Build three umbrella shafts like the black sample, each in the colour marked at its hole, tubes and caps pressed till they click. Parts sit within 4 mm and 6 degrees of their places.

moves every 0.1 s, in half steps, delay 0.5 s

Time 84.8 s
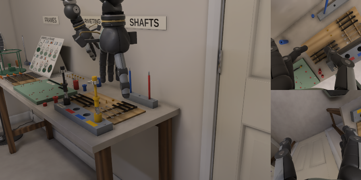C519 R486550406499600499467500594126t500425645i523574647m500574647r477574647e440437362 L444560566533594510507508401041t500531645i523399631m500471647r477398629e365462596

L484546594500480496500
L485552588499480497500
L486558584499482497500
L489566574499484497500
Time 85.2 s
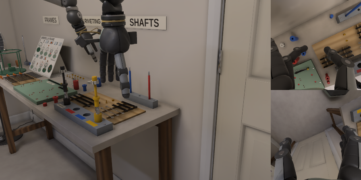C519 R486550406499600499467500594126t500425645i523574647m500574647r477574647e440437362 L441568588532594514524507403041t500531645i523399631m500471647r477398629e353470601

L489574560499486497500
L493568537499488497500
L496554519501492498500
L500530504501496498500
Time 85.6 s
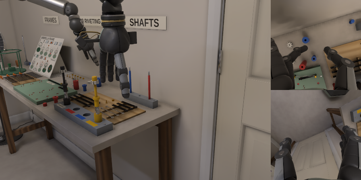C519 R486550406499600499467500594126t500425645i523574647m500574647r477574647e440437362 L437580610532593519539505408041t500531645i523399631m500471647r477398629e348477602

hold
hold
hold
hold
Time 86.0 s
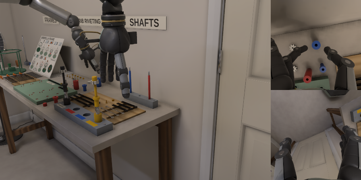C519 R486550406499600499467501594126t500425645i523574647m500574647r477574647e440437362 L436594620531593521547504412041t500531645i523399631m500471647r477398629e351482602

hold
L499498497
L500496496
hold
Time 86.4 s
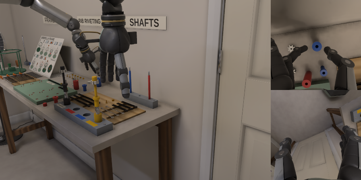C519 R486550406499600499467501594126t500425645i523574647m500574647r477574647e440437362 L436596620531593521548504412041t500531645i523399631m500471647r477398629e352484602

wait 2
L501512498
L501528498
L501536498
L500534500t500498500i500498498m500502500
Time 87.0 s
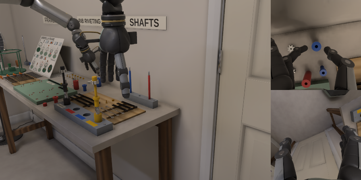C519 R486550406499600499467501594126t500425645i523574647m500574647r477574647e440437362 L436596620531593521548504412041t500531645i523399631m500471647r477398629e352484602

L498530499t500494500m500505500
L497526496
L498512499t500494500m500505500
Lt500494500m500505500
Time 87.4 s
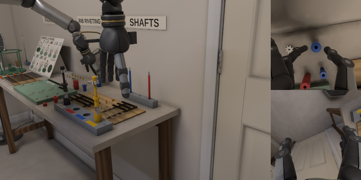C519 R486550406499600499467501594126t500425645i523574647m500574647r477574647e440437362 L437601620531593521548504412041t500531645i523399631m500471647r477398629e355486601

Lt500494500m500505500
Lt500499500m500501500
Lt500495498i500499499m500509497r500502502
L498494499t500490496i500502502m500517494r500504504
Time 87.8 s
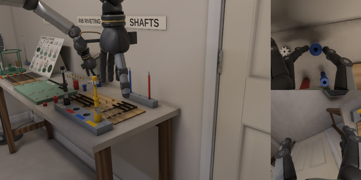C519 R486550406499600499467501594126t500425645i523574647m500574647r477574647e440437362 L437607620531593521548504412032t500525645i523400631m500476646r477398629e357489600

L499478497t500486495i500505504m500522492r500506505
L501458489i500507505r500506505
L509440468t500486495i500507505m500521492r500506505
L519432444i500507505r500506505
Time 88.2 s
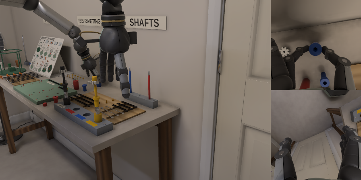C519 R486550406499600499467500594126t500425645i523574647m500574647r477574647e440437362 L437607620531593521548504412028t500523646i523400631m500477647r477398629e357489600

L527438428i500507504r500507505
L530448414i500507504
L529462406
L529468402i500506503r500504502e553484486
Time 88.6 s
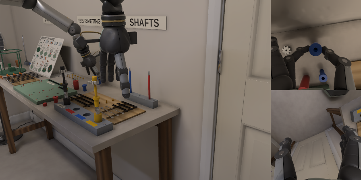C519 R486550406499600499467501594126t500425645i523574647m500574647r477574647e440437362 L437601618531593521548504412025t500522645i523406636m500479646r477403634e356487601

L525474402i500506503r500505503
L522476403
L518478398i500504502r500505502
L514484398
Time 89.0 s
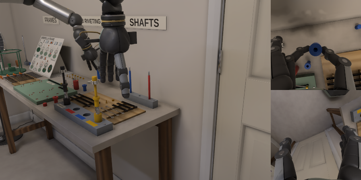C519 R486550406499600499467501594126t500425645i523574647m500574647r477574647e440437362 L444588599531592521548504412025t500522645i523414641m500479646r477411640e359481600

L509488397
L505490397r500504502e571496464
L500492397e572494458
L496494392
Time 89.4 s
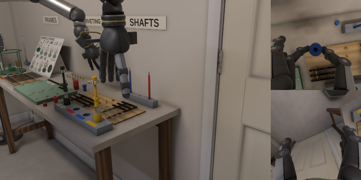C519 R486550406499600499467501594126t500425645i523574647m500574647r477574647e440438362 L449584581531592522548504412025t500522645i523420644m500479646r477415642e368479598

L490496394
L487498396
L481502395
L477506398e572496424
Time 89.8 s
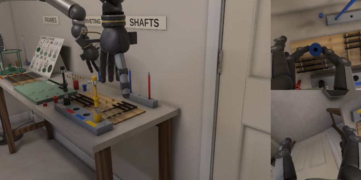C519 R486550406499600499467501594126t500425645i523574647m500574647r477574647e440437362 L451581556531592521548504412025t500522645i523421645m500479646r477421644e385478589

L472510398e576482409
L469512403e568474403
L467518404e561486399
L464524409499500502500e554498395
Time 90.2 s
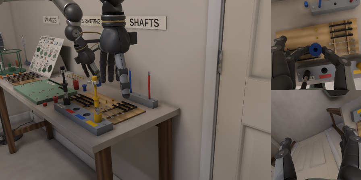C519 R486550406499600499467500594126t500425645i523574647m500574647r477574647e440438362 L449581533531592521548504412025t500522645i523422645m500479646r477422645e400479577

L464532413e545514399
L465542423e534532411
L475546450e519540442
L487538474e507538472
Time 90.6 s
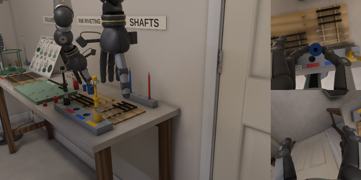C519 R486551406499600499467500594126t500425645i523574647m500574647r477574647e440438362 L443584511531592521548504412025t500522645i523422645m500479646r477422645e415476556

L493522492e500524488
hold
hold
hold
